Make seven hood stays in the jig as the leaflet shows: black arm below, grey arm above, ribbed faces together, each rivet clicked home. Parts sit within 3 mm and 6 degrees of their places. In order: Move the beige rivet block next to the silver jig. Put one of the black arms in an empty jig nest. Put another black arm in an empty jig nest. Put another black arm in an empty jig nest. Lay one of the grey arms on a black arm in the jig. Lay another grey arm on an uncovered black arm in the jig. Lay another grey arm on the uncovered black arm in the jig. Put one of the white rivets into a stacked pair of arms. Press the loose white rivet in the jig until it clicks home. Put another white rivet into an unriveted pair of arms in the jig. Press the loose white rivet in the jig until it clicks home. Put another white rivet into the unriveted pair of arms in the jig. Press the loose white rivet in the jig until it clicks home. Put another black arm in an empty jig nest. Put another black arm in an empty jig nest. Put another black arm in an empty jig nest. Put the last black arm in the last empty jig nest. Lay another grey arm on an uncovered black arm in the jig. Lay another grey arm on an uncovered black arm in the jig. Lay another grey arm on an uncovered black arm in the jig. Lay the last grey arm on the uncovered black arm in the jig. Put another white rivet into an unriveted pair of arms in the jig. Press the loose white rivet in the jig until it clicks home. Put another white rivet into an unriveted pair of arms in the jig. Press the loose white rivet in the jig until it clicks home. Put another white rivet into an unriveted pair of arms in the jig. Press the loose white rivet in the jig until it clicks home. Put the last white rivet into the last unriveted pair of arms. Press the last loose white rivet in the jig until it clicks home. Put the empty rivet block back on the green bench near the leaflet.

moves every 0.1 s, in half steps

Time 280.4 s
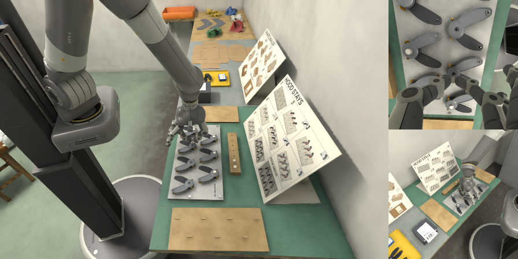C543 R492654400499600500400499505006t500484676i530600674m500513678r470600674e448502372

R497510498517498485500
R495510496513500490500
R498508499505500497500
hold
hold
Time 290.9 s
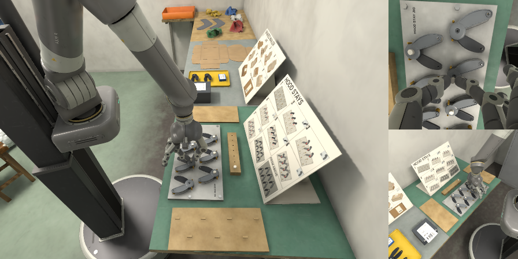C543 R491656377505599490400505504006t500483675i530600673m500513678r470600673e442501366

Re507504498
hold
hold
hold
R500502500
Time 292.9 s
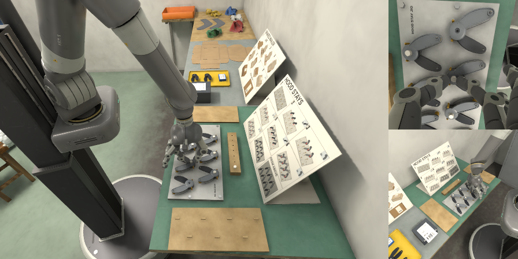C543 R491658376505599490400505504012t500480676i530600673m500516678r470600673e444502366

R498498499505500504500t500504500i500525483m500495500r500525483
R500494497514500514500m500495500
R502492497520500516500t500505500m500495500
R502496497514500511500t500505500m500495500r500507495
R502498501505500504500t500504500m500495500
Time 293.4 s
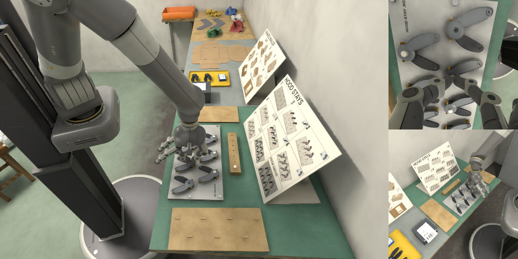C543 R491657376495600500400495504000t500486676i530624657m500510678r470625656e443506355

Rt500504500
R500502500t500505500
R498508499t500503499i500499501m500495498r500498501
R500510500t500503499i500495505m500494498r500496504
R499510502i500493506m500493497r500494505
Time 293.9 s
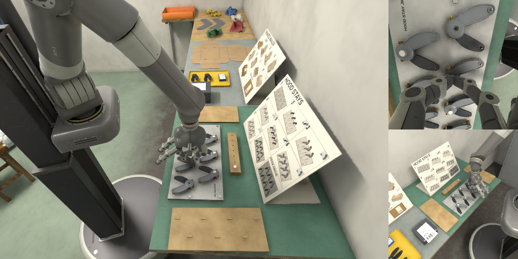C543 R491658376495600500400495505000t500488676i530622659m500508678r470622659e444507355

R500510500t500504498i500493506m500492497r500492506
R500512500i500494505r500492506
R500514500i500493505r500492506
Ri500495504r500492505
Rr500493505
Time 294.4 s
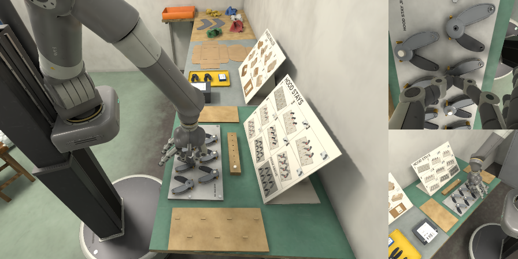C543 R491659376496600500400496504000t500488675i530613667m500508678r470610668e444507355

Ri500498501r500495503
Ri500501499r500497502
R503504500t500506498i500501499m500490497
R503486500t500509497i500496502m500485494r500496502
R515466497t500508497i500495503m500486494
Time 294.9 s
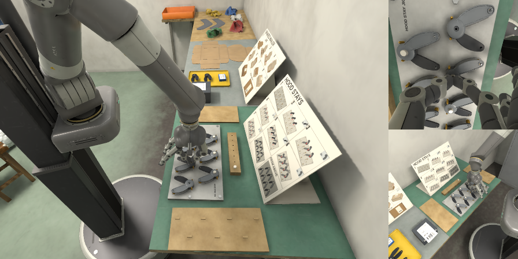C543 R491656376495600500400495505000t500489676i530610668m500507678r470604671e443506355

R546450490t500502498i500502498m500495496r500505497
R578450485501500498500t500493500i500512491m500507499r500515490
R605466481501500498500t500489500i500515489m500513500r500516489
R616482480500500497500r500514489
R616496480i500505495r500509493
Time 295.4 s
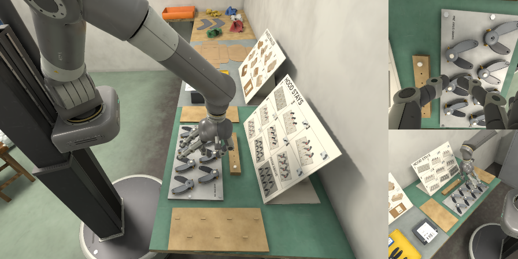C543 R516647372497600500400497504016t500479676i530624658m500518678r470621660e447510352

R605506481e555560472
R582516483500500497500i500501499e545560466
R558522488i500503497e533548475
R535522495i500503497e523532487
R518520496i500505496e514518496
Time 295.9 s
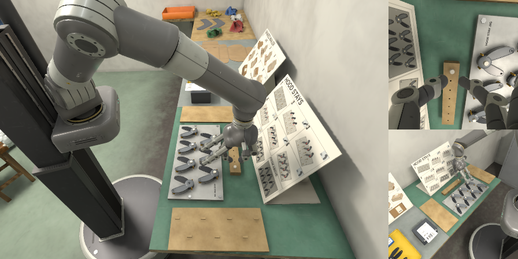C543 R534652369497600501400497504019t500478676i530620661m500520678r470625657e458524346

R507512498e506506499
Ri500505496
hold
hold
R498514499
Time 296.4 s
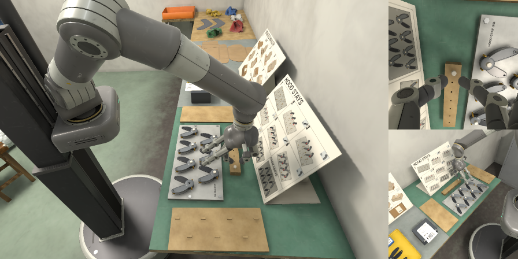C543 R534653368498600500400498504019t500478676i530625657m500520678r470625657e459525346

R500528497498500499500
R498530499
R500522500
R500516500
R500512500
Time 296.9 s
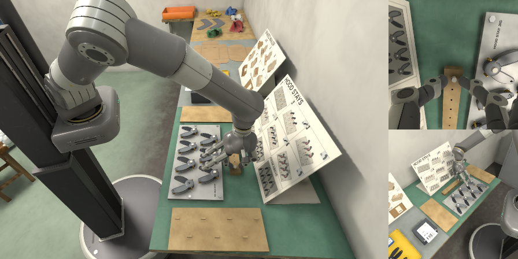C543 R534660368498600500400498504019t500478676i530625657m500520678r470625657e462528346

hold
R500502500
R500500500t500504500m500496500
hold
Rt500504500m500495500
Rt500504500m500495500
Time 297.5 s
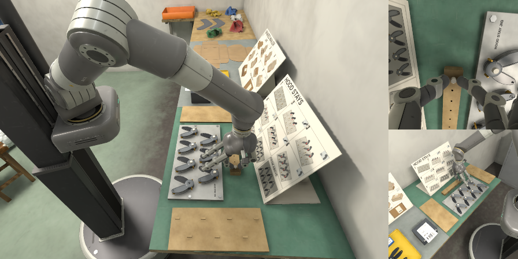C543 R534660368498600500400498504012t500481676i530625657m500516678r470625657e462528346

Rt500504500m500495500
Rt500504500m500495500
Rt500501499i500499501m500497498r500499501
Rt500504498i500495504m500493496r500496504
Ri500493506r500492507
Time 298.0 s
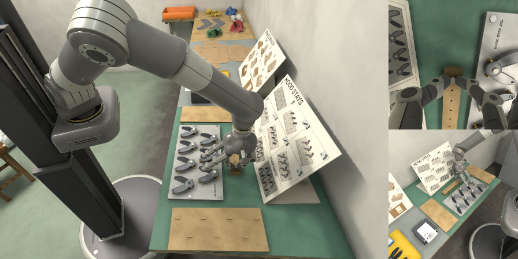C543 R534660368498600500400498504007t500483676i530624658m500513678r470624658e462528346

Rt500505498i500493506m500493498r500491507
Ri500492506r500492507
R500498500i500492506r500494505
Ri500492506r500493505
Ri500492505r500496503
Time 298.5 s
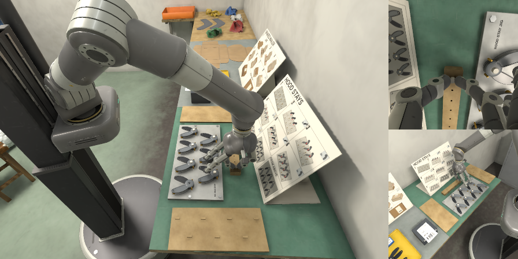C543 R534660368498600500400498504006t500483676i530612667m500513678r470612667e462528346

hold
R500498500
R500486500i500496502r500503498
R497472500i500495502
R490456497
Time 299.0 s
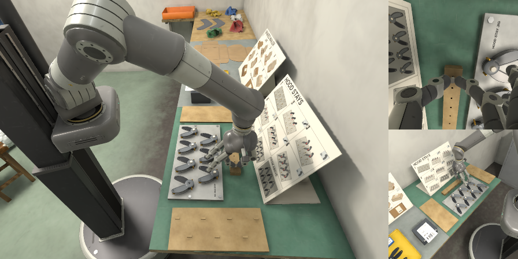C543 R534657368499600500400499504006t500483676i530603672m500513678r470610669e461526346

R476446491e461466492
R442452480e438458482
R410464469e419450479
R392480463e414450483
R387494462e417458485
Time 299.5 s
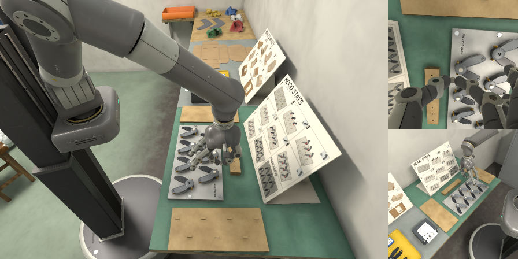C543 R516646362499600499400499504006t500483676i530601673m500513678r470611668e443514343

R392508463
R401518464
R421524473
R445526482
R467528490
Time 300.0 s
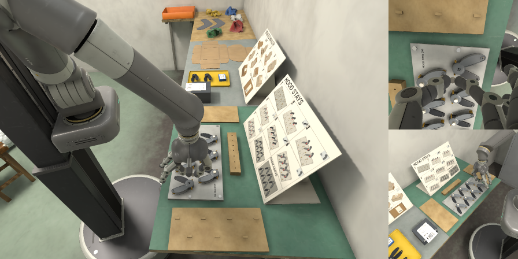C543 R492651353499600500400499504006t500483676i530601673m500513678r470611668e428508341

R484526495
R494516498
R498504499
hold
hold
R497506500488500493500
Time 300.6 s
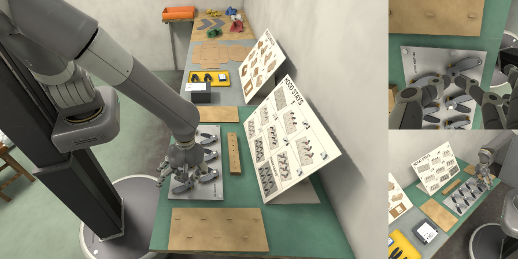C543 R490654352499600500400499504006t500483676i530601673m500513678r470611668e429509340

R495510503477500487500
R495508506485500490500
R498506503
hold
R500502500
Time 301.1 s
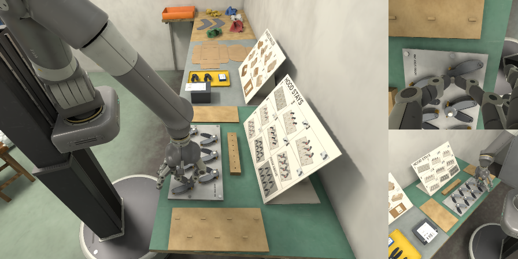C543 R489656352505599490400505504006t500483676i530601673m500513678r470611668e432505347

hold
hold
R501502498
R500504500
R500506500
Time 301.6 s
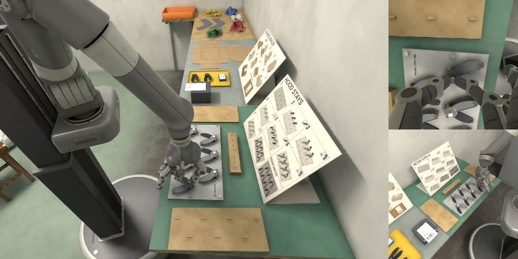C543 R489657353505599490400505504006t500483676i530601673m500513678r470611668e433505347

R500506500
R500506500
hold
hold
hold
Rt500503499m500497499
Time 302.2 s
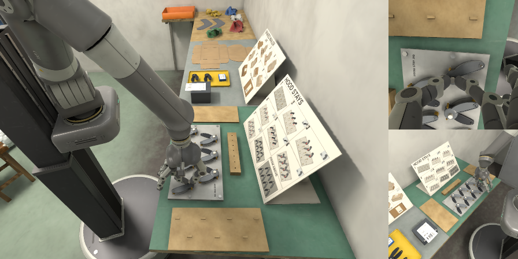C543 R489658353505599490400505504006t500483676i530601673m500513678r470611668e434506347

Rt500499500m500499500
Rt500498500m500501500
Rt500497500m500503500
hold
Ri500502499m500503500r500501499
